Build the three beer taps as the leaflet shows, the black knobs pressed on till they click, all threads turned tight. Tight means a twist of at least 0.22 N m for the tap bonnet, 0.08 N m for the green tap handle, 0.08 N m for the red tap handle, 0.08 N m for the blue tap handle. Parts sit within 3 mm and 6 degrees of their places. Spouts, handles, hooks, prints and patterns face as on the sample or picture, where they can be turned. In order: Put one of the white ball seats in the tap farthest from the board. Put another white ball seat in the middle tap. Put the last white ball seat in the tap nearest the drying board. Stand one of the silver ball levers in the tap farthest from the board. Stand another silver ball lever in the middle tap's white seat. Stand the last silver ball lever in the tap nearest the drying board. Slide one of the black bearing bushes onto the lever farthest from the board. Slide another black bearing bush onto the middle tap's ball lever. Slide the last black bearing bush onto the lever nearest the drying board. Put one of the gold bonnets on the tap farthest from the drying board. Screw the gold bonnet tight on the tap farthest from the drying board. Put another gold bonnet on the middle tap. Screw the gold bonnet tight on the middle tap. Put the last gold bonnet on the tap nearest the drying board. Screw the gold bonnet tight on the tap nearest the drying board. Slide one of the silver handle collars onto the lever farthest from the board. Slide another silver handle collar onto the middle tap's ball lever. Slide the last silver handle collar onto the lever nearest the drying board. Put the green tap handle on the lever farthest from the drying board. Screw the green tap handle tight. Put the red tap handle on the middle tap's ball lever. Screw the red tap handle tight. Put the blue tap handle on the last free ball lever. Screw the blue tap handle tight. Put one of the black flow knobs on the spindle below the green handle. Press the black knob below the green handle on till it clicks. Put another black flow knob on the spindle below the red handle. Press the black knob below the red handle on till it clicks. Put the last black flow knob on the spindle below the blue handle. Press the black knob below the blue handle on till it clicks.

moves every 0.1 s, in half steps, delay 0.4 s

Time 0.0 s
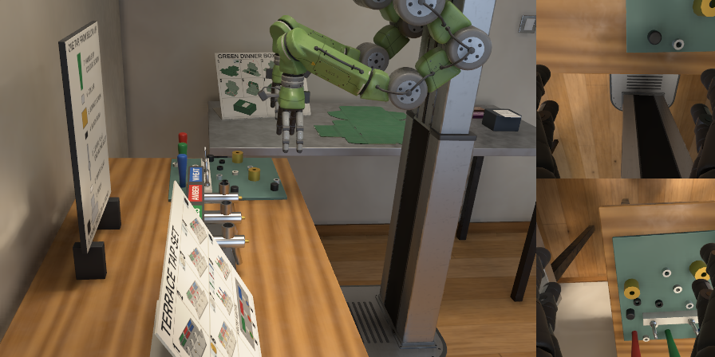C523 R517615664500600500509500400126t518426647i518574647m482574647r482426647e589573681 L521615591500600500491500600126t518574647i518426647m482426647r482574647e594574581

hold
R500496497 L497498492500498500500
R499490488 L492498481500492500500e488506501
R492490468 L482496458500484500500e480508501
R484494441500498500500 L468492431500476500500
R477502416500496500500 L458490405500466500500
R472510397498496501500 L457490384498460501500
R472512397498496501500 L464488370498458501500
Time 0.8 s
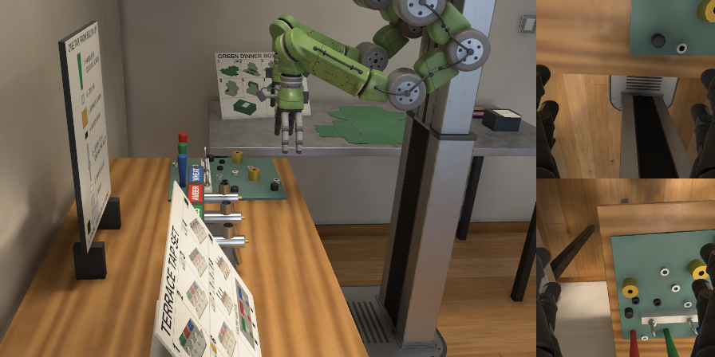C523 R516613661500600500509500400126t518426647i518574647m482574647r482426647e587573680 L519615586500600500484500599126t518574647i518426647m482426647r482574647e592575581

R477510409 L475488365498458501500
R482508432498498501500 L491488362498460501500
R489504457 L507488364497460500500
R498502478 L530490370497460500500
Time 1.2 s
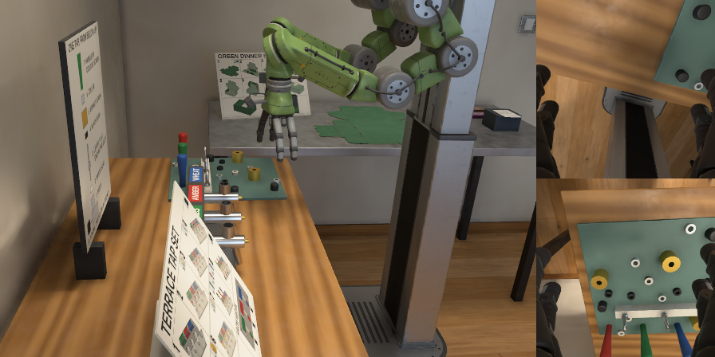C523 R510615641500600501512501401126t518426647i518574647m482574647r482426647e575575675 L510613562500600501457499590126t518574647i518426647m482426647r482574647e581573578

L549492375497460500500
L568494383496460501500
L585496392497460500500
L596498402497460500500
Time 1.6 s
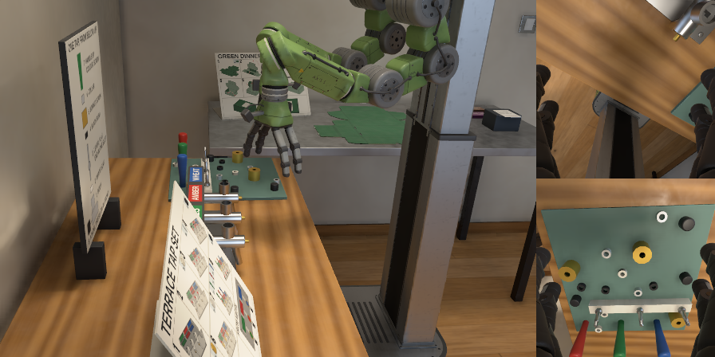C523 R507617630500600501513501401126t518426647i518574647m482574647r482426647e569576670 L510611532500600501432499573126t518574647i518426647m482426647r482574647e574571569

L605500410497460500500
L612500419497460500500
L618498427499460498500
L623498439499460498500
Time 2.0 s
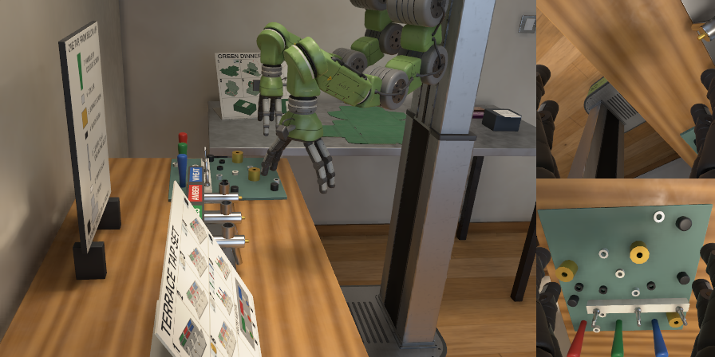C523 R508617629500600500513500401126t518426647i518574647m482574647r482426647e570577670 L527610507500600501413499549126t518574647i518426647m482426647r482574647e577570562

L627498448499460498500
L633498459499460498500
L636498469499460498500
L626498479499462498500
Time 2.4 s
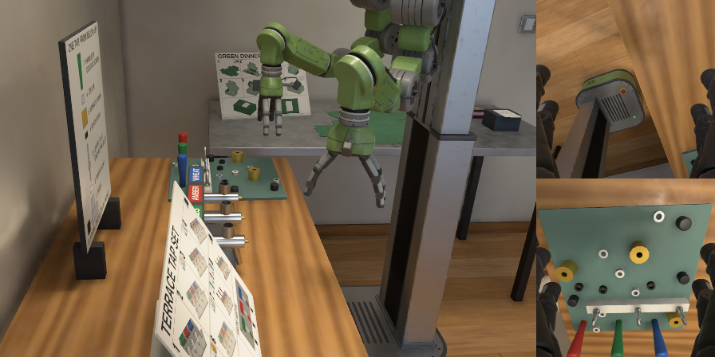C523 R507617629500600500513500401126t518426647i518574647m482574647r482426647e569577670 L553610491499600501402499520126t518574647i518426647m482426647r482574647e583570558

L611498486498468497500
L583500493498476497500
L553500496499484498500
L527498499
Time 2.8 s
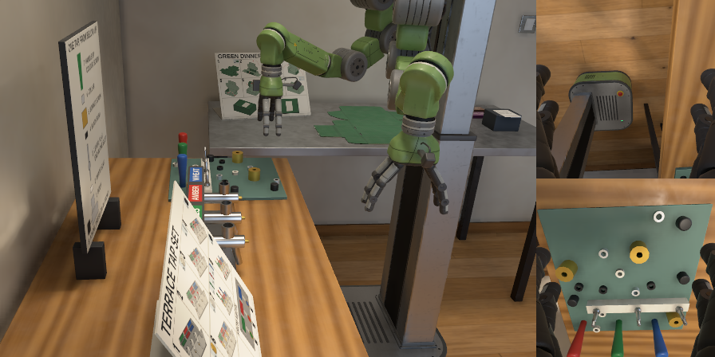C523 R508617629500600500513500401126t518426647i518574647m482574647r482426647e569577670 L581610483499600501400499491126t518574647i518426647m482426647r482574647e590570556

L510498503500498497500
hold
L500500503500500500500
hold
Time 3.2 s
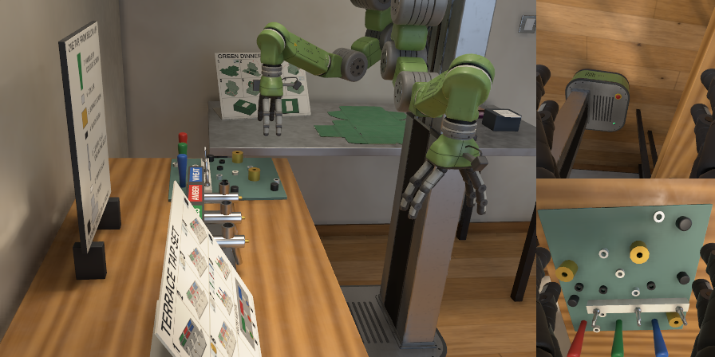C523 R508617629500600500513500401126t518426647i518574647m482574647r482426647e569577670 L594610481500600500402500478126t518574647i518426647m482426647r482574647e594570555

R501498502 L501498502
hold
hold
R501498504 L502496503
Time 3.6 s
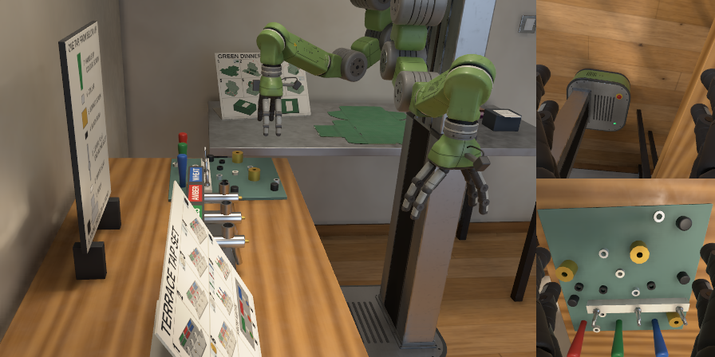C523 R507617629500600500513500401126t518426647i518574647m482574647r482426647e569577670 L594610481500600500403500478126t518574647i518426647m482426647r482574647e594570555

hold
hold
R502500503
B501503499
B503510497
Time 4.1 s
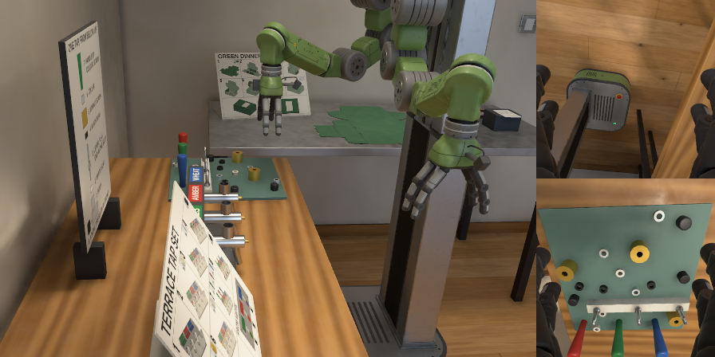C523 R507616630500600500513500401126t518426647i518574647m482574647r482426647e569577670 L594610481500600500403500478126t518574647i518426647m482426647r482574647e594570555

B505519494
B508528491
B511537488
B514544486
B515549484
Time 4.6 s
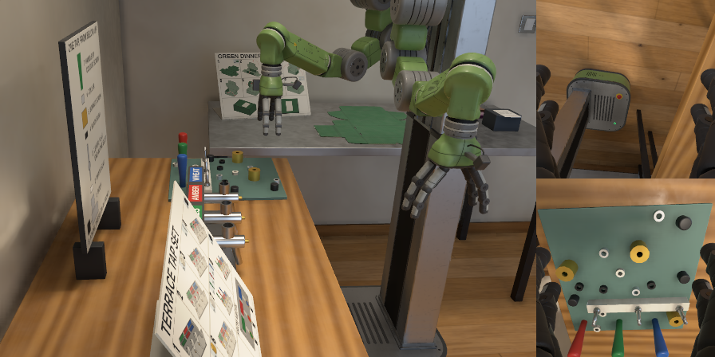C523 R507616629499600500512500401126t518426647i518574647m482574647r482426647e569577666 L593609480500600499402500478126t518574647i518426647m482426647r482574647e592570551

B516552483
B516554482
B517554482
B516553482
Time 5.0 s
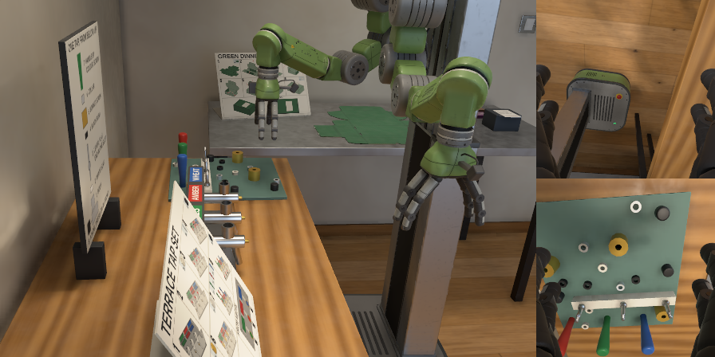C523 R503616614499600500509500400126t518426647i518574647m482574647r482426647e566577649 L583610462500600500402500482126t518574647i518426647m482426647r482574647e585570533

B515551483
B514546485
B512540487
B510533489
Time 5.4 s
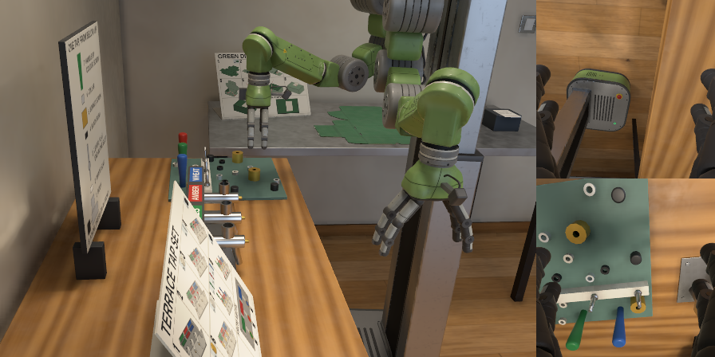C523 R497616595500600500503500400126t518426647i518574647m482574647r482426647e562577627 L569610439500600500401500487126t518574647i518426647m482426647r482574647e574570510

B507524492
B505515495
hold
hold
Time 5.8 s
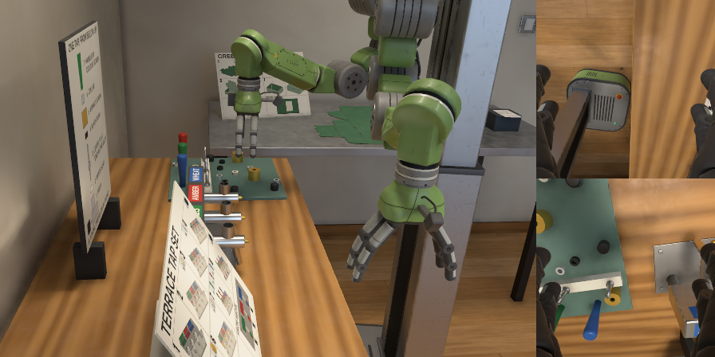C523 R490617579500600500498500400126t518426647i518574647m482574647r482426647e558577610 L554610419500600500400500492126t518574647i518426647m482426647r482574647e565570493

hold
hold
hold
hold
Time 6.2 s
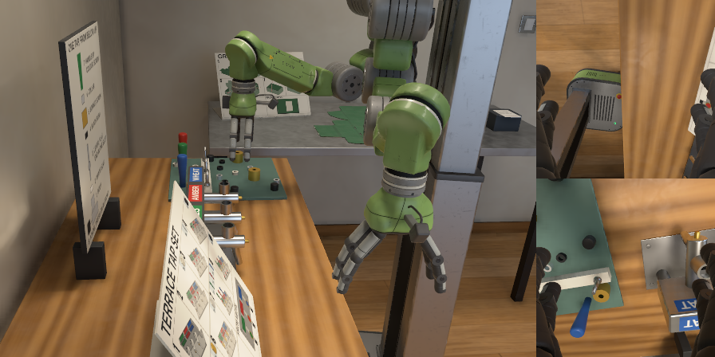C523 R489617576500600500497500400126t518426647i518574647m482574647r482426647e557577607 L552610416500600500400500493126t518574647i518426647m482426647r482574647e563570490

R502504499 L502504499
R502514503e500516500 L502514503e500516500
R502524506e500526500 L502522506e500526500
R501524504e500526500 L501522504e500526500
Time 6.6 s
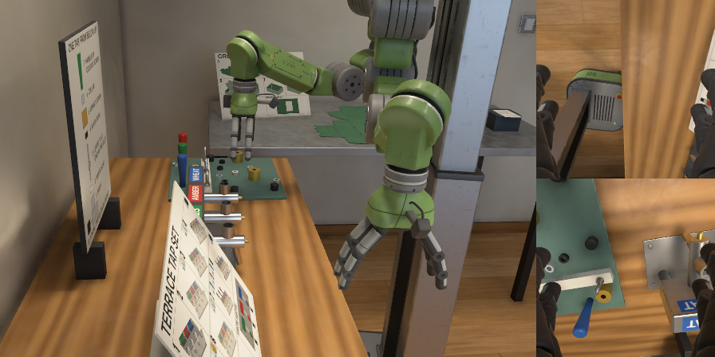C523 R490616577500600500497500400126t518426647i518574647m482574647r482426647e557577607 L552610417500600500400500493126t518574647i518426647m482426647r482574647e563570489

R501512502 L501510502
hold
hold
hold
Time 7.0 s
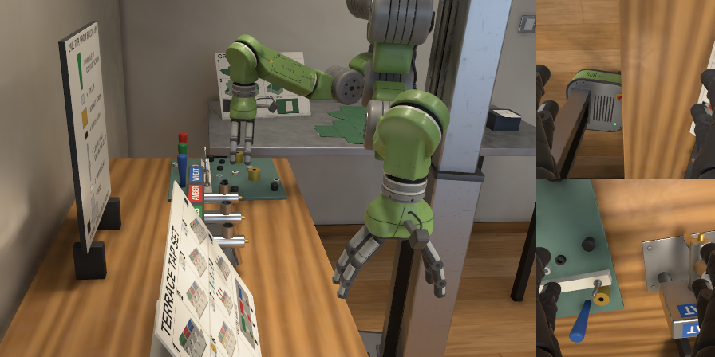C523 R489620577500600500497500400126t518426647i518574647m482574647r482426647e557581607 L552614416500600500400500493126t518574647i518426647m482426647r482574647e563574489

R502500503
Rt500502500i500499500m500499500r500501500
R503506513500502500500t500507500i500493500m500493500r500507500
R500512526500506500500t500512500i500488500m500488500r500512500
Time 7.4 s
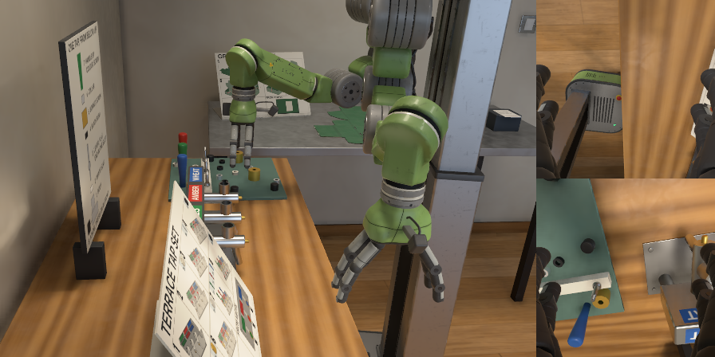C523 R489621577500600500497500400126t518426647i518574647m482574647r482426647e557581607 L552615416500600500400500493126t518574647i518426647m482426647r482574647e563574489

R498526550500512500500t500511500i500489500m500489500r500511500
R497538577500518500500t500509499i500490499m500490499r500510499
R497550599500524500500t500506500i500489500m500489500r500511500
R497558612500526500500t500505500i500489500m500489500r500511500
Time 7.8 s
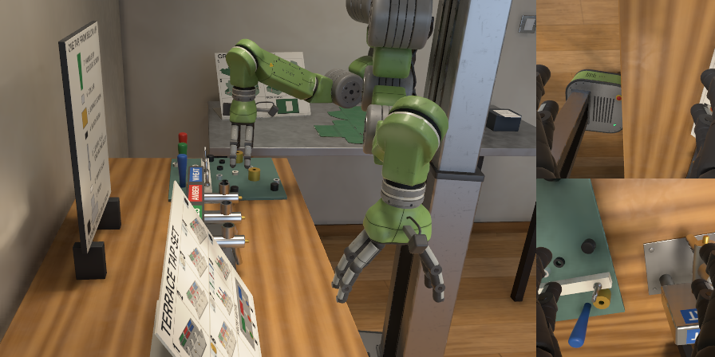C523 R490622578500600500496500400122t518431647i518569647m482569647r482431647e558582608 L552615416500600500400500493126t518574647i518426647m482426647r482574647e563574489

R495560616500528500500t500505500i500488500m500488500r500512500
R495560616501528502500t500506500i500489500m500489500r500511500
R496556608501526502500t500507500i500489500m500489500r500511500
R496548595503524500500t500508500i500488500m500488500r500512500
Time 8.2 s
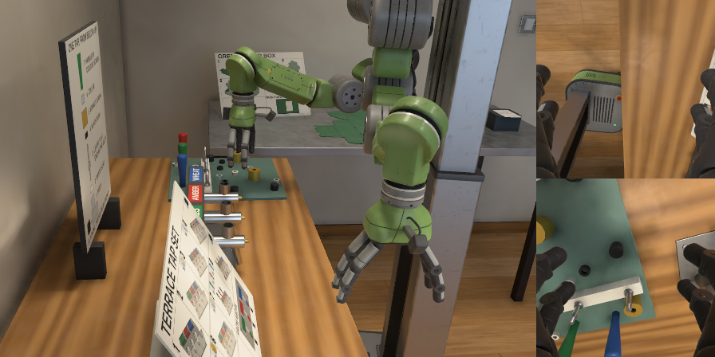C523 R488633599500600500479500402094t518443647i518554647m482554647r482446647e562589612 L552615416500600500400500493126t518574647i518426647m482426647r482574647e563574489

R497536571503518500500t500509500i500488500m500488500r500512500
R499522544501510502500t500509500i500488500m500488500r500512500
R499510521t500509500i500488500m500488500r500512500
R501502507t500511500i500488500m500488500r500512500
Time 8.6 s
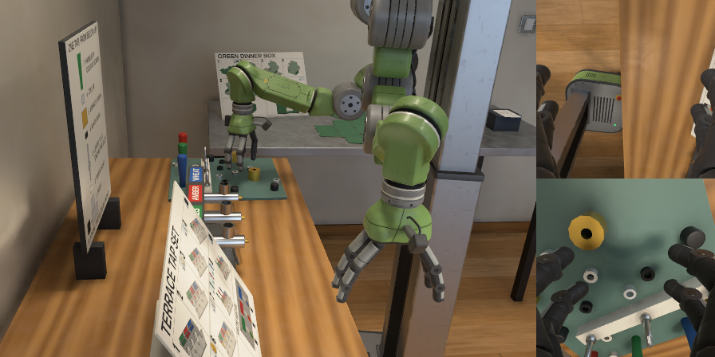C523 R487644620500600499462499408076t518450647i518542647m482542647r482458647e563594615 L552615416500600500400500493126t518574647i518426647m482426647r482574647e563574489

Rt500512500i500494500m500494500r500506500
Rt500512500i500495500m500495500r500505500
Rt500512500
Rt500510497i500482494m500482494r500518494
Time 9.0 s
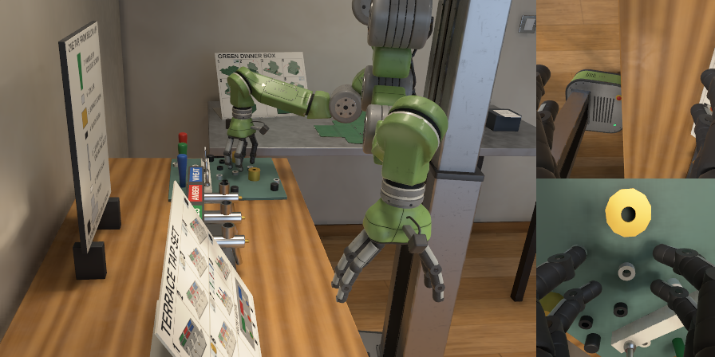C523 R487649629500600500456499410051t518461647i518528647m482528647r482472647e562595616 L552615416500600500400500493126t518574647i518426647m482426647r482574647e563574489

R501500502500502500500t500501500i500499500m500499500r500501500
Rt500501500
R503500500500500500500
hold
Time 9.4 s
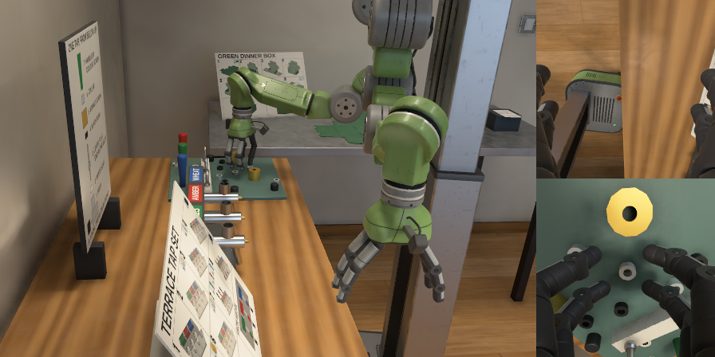C523 R487649629500600500456500410026t518477646i518520646m482520646r482480646e563595616 L552615416500600500400500493126t518574647i518426647m482426647r482574647e563574489

R501498502
hold
hold
hold
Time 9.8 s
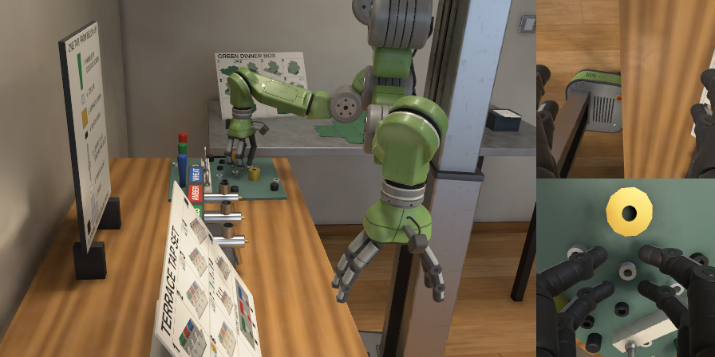C523 R487649629500600500455500411026t518478646i518521647m482521647r482479647e563595616 L552615416500600500400500493126t518574647i518426647m482426647r482574647e563574489

hold
R502514499
R500528497
R502530499
R502526499
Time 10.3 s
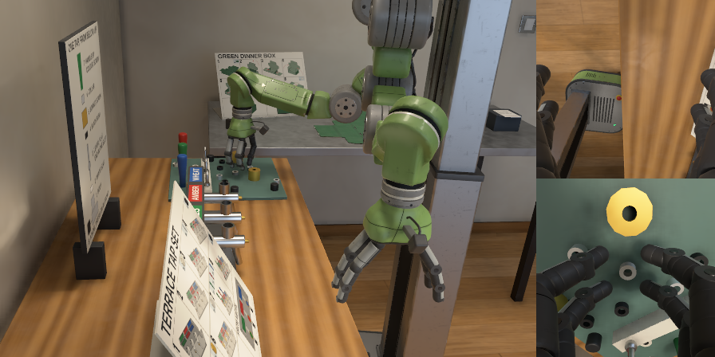C523 R487649629500600500455500411027t518478646i518521647m482521647r482479647e562595616 L552615416500600500400500493126t518574647i518426647m482426647r482574647e563574489

R501516502
hold
hold
hold
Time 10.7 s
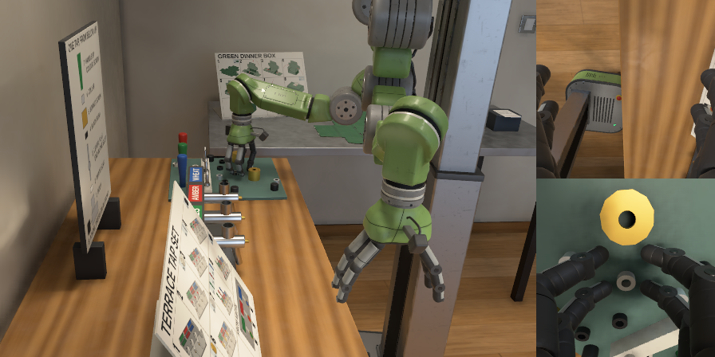C523 R487655628500600500455500411027t518478646i518521647m482521647r482479647e563597616 L552615416500600500400500493126t518574647i518426647m482426647r482574647e563574489

hold
hold
R503502500
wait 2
Rt500504500i500495500m500495500r500505500
hold
Rt500504501i500495500m500494500r500506500
Rt500504501i500494500m500494500r500506500
R502502503t500505500i500494500m500495500r500506500
